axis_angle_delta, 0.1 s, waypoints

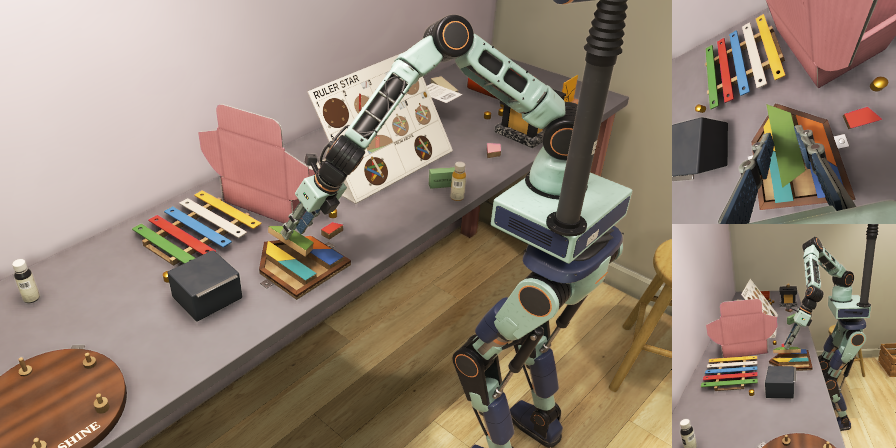R 422 521 96, 48 16 -86, 2 -98 -17, 38. Base. Camera -663 1407 1124, 59 -55 -59, -70 -72 -2

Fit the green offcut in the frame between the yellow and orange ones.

position: 0.0 0.0 -0.8; rotation: 0.16 0.88 -0.45 0.1; gripper: 0.0
base: 0.0 0.0 0.0
